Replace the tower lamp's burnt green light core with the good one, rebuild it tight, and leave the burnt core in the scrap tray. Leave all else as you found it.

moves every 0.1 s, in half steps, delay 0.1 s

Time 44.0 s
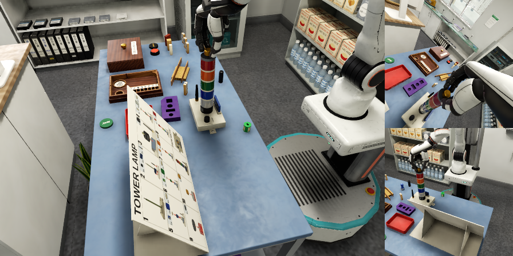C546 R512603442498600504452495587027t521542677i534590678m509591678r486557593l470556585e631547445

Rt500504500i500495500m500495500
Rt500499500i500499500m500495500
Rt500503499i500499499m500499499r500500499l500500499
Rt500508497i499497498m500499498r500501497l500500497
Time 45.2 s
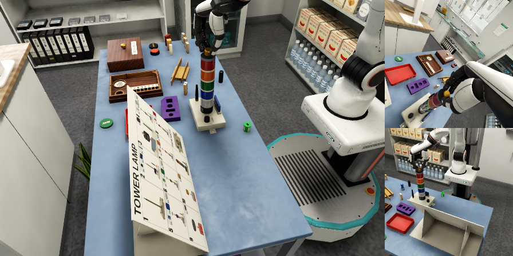C546 R512603442498600504435496576018t522547676i534586678m509586678r486558585l470557577e637546448

R505498504497426501500r499501497l500501497
R503498503497434501500r499502498
R503498503497444503500m500495498r499502498
R503498503497450503500
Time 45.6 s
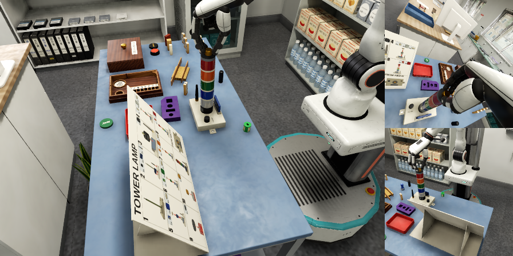C546 R512603442497600503405497531017t522548676i533586678m509586678r486559581l469559573e648544452

R503498503497454503500
R501500503497458501500
R501500503497458501500
R501500503497458501500
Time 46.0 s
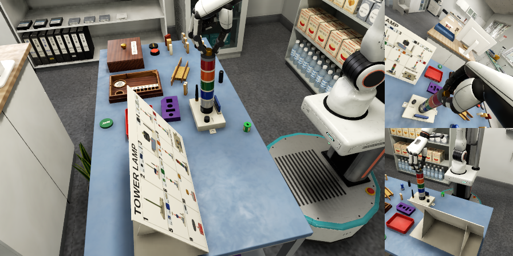C546 R512602442496600501400496491017t522548676i533586678m509586678r486560580l469559573e650544453

R503500503498458499500
R501500503498456499500
R501500503498454499500
R501500503498452499500
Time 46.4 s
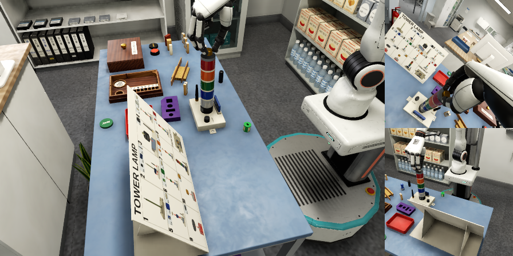C546 R512602442495600499407495464017t522547677i533586678m509586678r486560580l469559573e647544454

R501500503496448499500
R499502502496444499500
R499502502499442497500
R501502503499440497500
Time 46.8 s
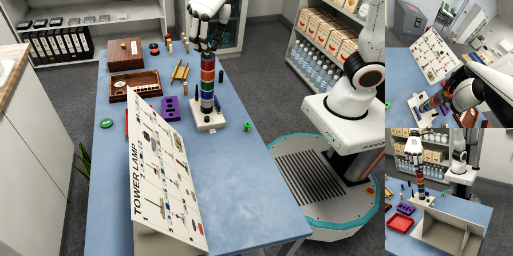C546 R512602443495600497428495431017t522547677i533586678m509586677r486560580l469559573e636546456

R499502502499436497500
R499502502497434497500
R499502502498434495500
R500502500499436496500
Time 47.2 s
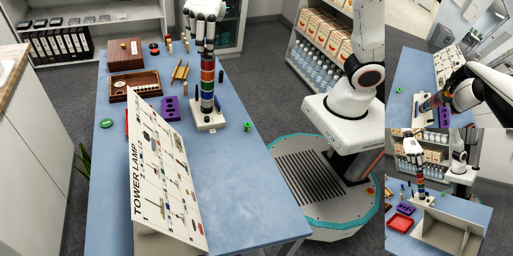C546 R512602443497600495475495403017t522547677i533585678m509586677r486560580l469559573e615554461

R500502500499440496500
R501498498499458496500
R501494498499482496500
R504486499
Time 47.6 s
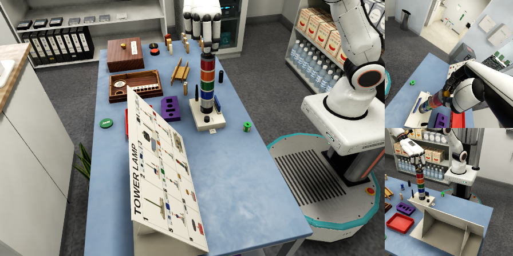C546 R511602443499600495510495401017t522547677i533585678m509586677r486560580l469559573e603561462

R504480499
R503480499
hold
hold
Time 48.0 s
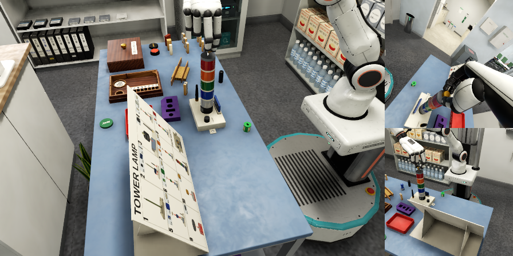C546 R512599443500600495511495401016t522548677i533585678m509586678r486560580l469559573e600563462

hold
R505494498
R514480484500504500500
R527468467500512500500
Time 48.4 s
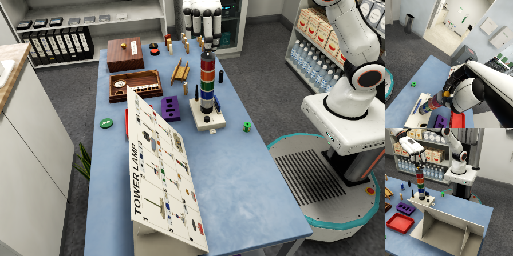C546 R512598442501600495511495401016t522548677i533585678m509586678r486560580l469559573e601562462

R545468446502520501500
R556476433502524501500
R562478423499526502500
R563480421499528502500
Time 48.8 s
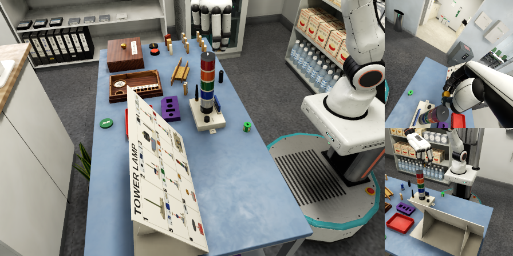C546 R522592430501600496496496400016t522548677i533585678m509586678r486560580l469559573e620551456

R566480418499530502500
R566480418499530504500
R568482418497530503500
R568488418497530503500
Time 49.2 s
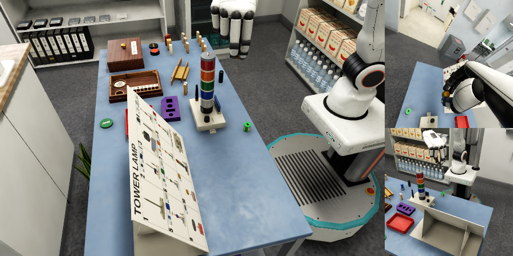C546 R535589412499600496474496404016t522548677i533585678m509586678r486560580l469559573e643545452

R561514426499530502500
R551544436499528502500
R535574457497522501500
R520594480497514503500
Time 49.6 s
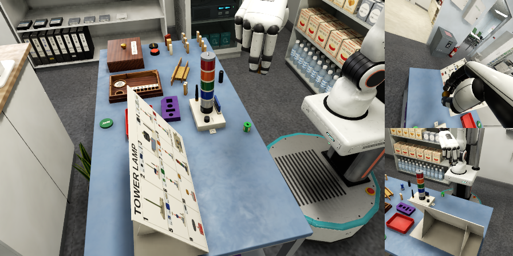C546 R546593397499600497455497411016t522548677i533585678m509586678r486560580l469559573e656544454

R508604496497510501500
R502606501497510501500
R501604503497508501500
R501606503499508502500
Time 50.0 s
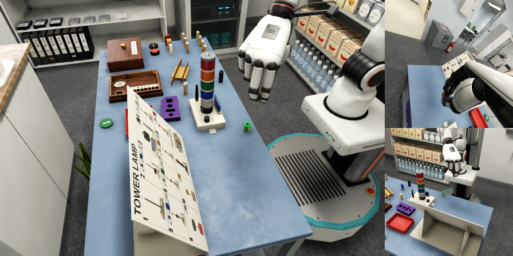C546 R548618394498600496446496416016t522548677i533585678m509586678r486560580l469559573e661544455

R501606503499508502500
R502606501499508502500
R502606501499508502500
R503606503501508503500
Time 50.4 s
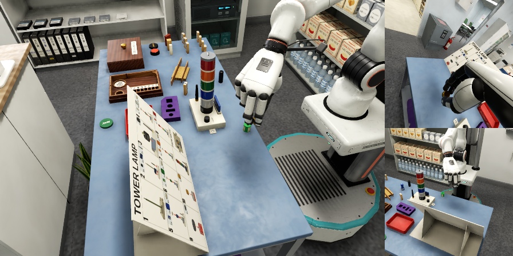C546 R548638394498600496442495419016t522548677i533585678m509586678r486560580l469559573e658544454

R503604503499508502500
R501602503499508502500
R501584503499506502500
R503562503501504503500
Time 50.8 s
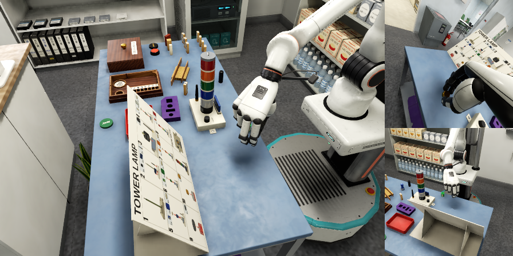C546 R548661394498600496437496423016t522548677i533585678m509586678r486560580l469559573e650544452

R501544503
R501530503
R501516503
hold
